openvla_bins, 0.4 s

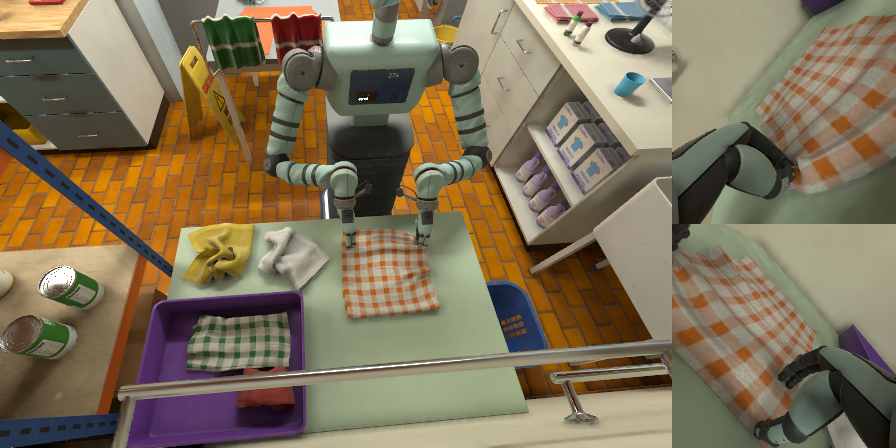R 43 43 972, 0 55 84, 8 84 -54, 50, tips 12 8 104, 18 70 105, 3 70 105. L 262 49 974, 0 55 83, -7 -83 55, 0, tips 13 -41 101, 14 -50 105, 4 -43 102. Base. Camera 1716, 1 -50 -86

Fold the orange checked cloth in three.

128 129 128 127 127 128 119 129 135 128 128 123 128 128 125 128 128 128 128 128 128 128 0 128 128 128 128 128 128 128 128 128 128 128 128
